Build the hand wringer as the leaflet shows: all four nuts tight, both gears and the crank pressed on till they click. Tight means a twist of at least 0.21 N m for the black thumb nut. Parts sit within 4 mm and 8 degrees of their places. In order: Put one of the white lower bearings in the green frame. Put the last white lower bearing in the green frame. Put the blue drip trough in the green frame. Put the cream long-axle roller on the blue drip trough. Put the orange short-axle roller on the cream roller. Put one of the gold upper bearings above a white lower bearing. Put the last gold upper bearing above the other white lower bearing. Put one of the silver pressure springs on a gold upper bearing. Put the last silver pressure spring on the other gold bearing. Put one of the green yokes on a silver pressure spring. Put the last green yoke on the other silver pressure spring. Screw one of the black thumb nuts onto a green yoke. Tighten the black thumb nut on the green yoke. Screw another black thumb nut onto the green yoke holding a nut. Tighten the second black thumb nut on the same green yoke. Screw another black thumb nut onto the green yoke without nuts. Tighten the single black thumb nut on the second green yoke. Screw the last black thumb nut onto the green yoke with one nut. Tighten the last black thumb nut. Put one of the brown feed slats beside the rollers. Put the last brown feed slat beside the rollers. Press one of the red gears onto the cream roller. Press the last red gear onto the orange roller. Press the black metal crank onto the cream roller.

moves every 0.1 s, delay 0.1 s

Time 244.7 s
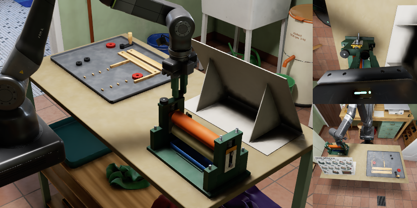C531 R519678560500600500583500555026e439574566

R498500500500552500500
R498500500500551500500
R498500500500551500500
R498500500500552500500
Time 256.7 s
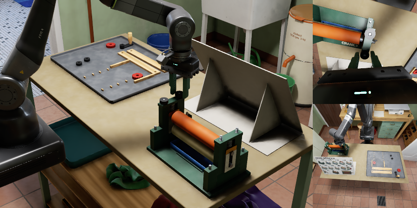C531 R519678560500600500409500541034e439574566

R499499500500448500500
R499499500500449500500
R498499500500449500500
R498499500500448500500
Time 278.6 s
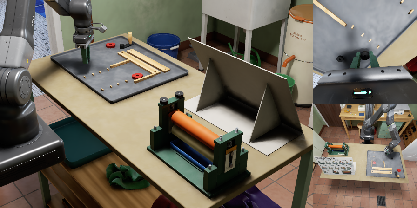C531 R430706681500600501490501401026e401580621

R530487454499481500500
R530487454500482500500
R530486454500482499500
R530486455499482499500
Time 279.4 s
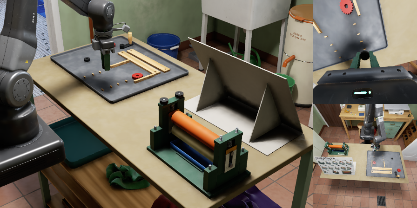C531 R455695641500600501544501410026e409569595

R530487455499482500500
R530487455499482500500
R530487455499482499500
R530487455500482499500
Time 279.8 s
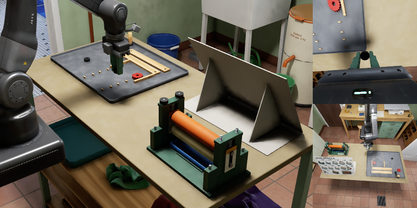C531 R468689621499600500567501426026e412566585

R530487455500481499500
R530487455499481500500
R530487455499482500500
R531487455499482499500
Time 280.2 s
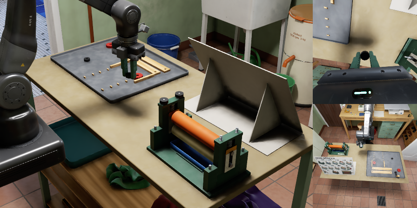C531 R480684601499600501585501448026e415565577

R531487455499482499500
R530487456499482499500
R530487456500481500500
R530487455500481500500
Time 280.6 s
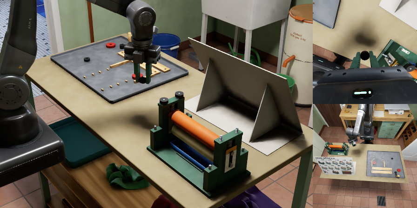C531 R495678579500600501597500477026e420566570

R530487455499482500500
R530487455499482499500
R530487456499482499500
R529487456500482500500
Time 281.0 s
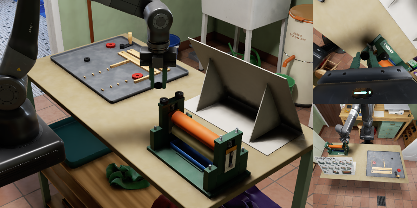C531 R506673562500600501600500501026e427568565

R529487456500481500500
R529487455500481499500
R529488456499482499500
R529488456499482499500
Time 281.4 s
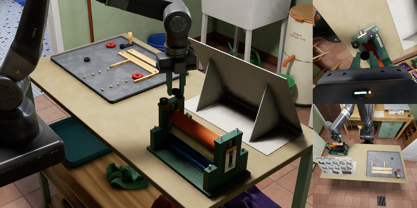C531 R519668542500600501596500529026e437572557

R529489456500482500500
R529490455500482500500
R529493455499481499500
R528496456499481499500
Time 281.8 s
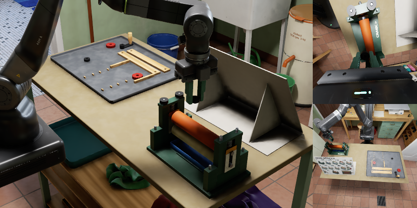C531 R532663522499600501584500554026e449580549

R527502457500482500500
R526510460500483500500
R518518472500486499500
R509521485500490499500
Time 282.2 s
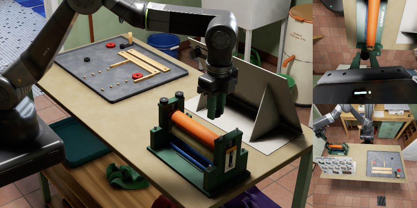C531 R543666503499600501567500574026e461592540

R502517494500494499500
R500512498
R499506500
hold
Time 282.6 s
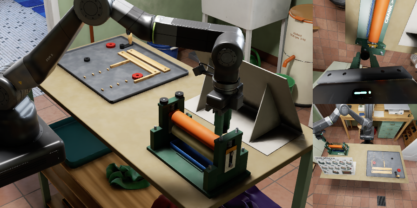C531 R545673501500600501561499579026e463595539

hold
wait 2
R498498501
R497498502
hold
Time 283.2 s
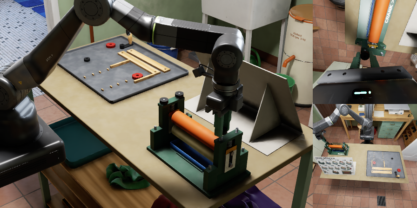C531 R545673501500600501561499579026e462594539

R498499501
hold
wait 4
R499502500
R499505500
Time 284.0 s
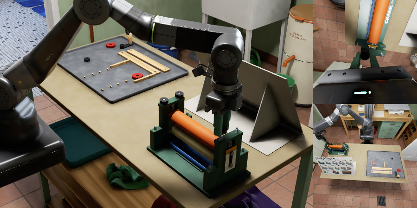C531 R545674501500600501561499579026e462594539

R498507500
R498506501
R498506501
R498506500
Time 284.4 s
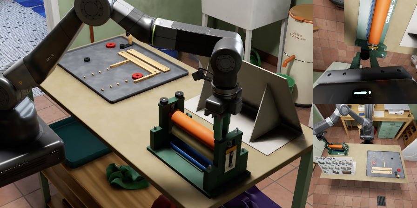C531 R545677501500600501561500579026e463595539

hold
hold
hold
R499500501499522500500
R499499501499544500500
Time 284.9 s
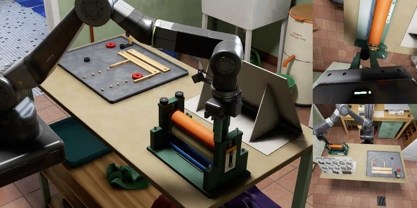C531 R545678501500600501565500576026e463595539

R499499501500553500500
R498499500500554500500
R498499500500554500500
R498499500500553501500
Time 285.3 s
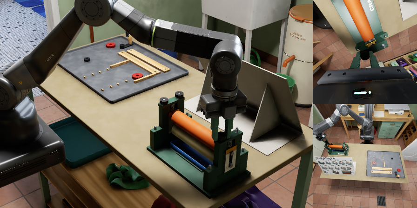C531 R545678501500600500600500508026e463595539

R498499500500553501500
R498499500500554500500
R498499501500554500500
R497499501500554501500
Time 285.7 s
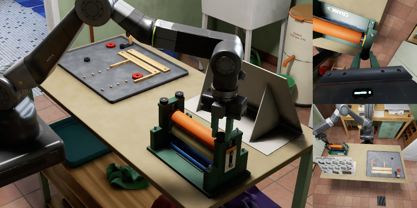C531 R545678501500600500575500433026e463595539

R497499501501553500500
R497499501501553500500
R497499501500554501500
R497499501500554501500
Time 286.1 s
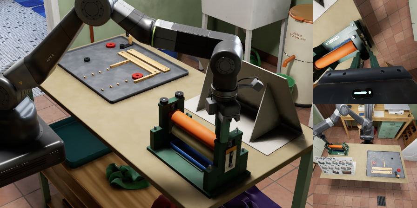C531 R545678501501600500503500400026e463595539

R497499501501554500500
R497499501501554500500
R497499501501553501500
R497499502501553501500
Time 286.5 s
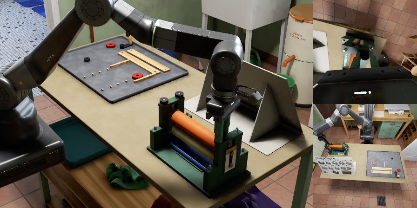C531 R545678501500600500430500429026e463595539

R497499502500554500500
R498499502500554500500
R498499502501553500500
R498499502501553500500
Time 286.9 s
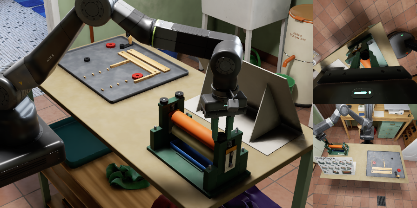C531 R545678501500600500400500502026e463595539

R498499502501554500500
R498499502500554500500
R498499502501553500500
R498499502501553500500
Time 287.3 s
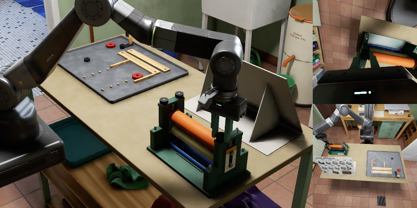C531 R545678501500600500432500573026e463595539

R498499502500554500500
R499499502500550500500
R499499501501531500500
R499499501501511500500
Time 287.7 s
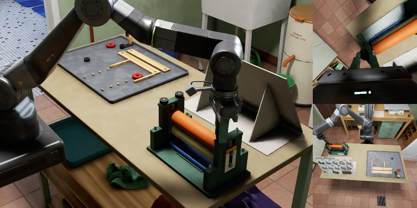C531 R545678501500600500500500600026e463595539

hold
R499499501500500500500
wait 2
R499499501500500500510
R499499501500500500509
hold
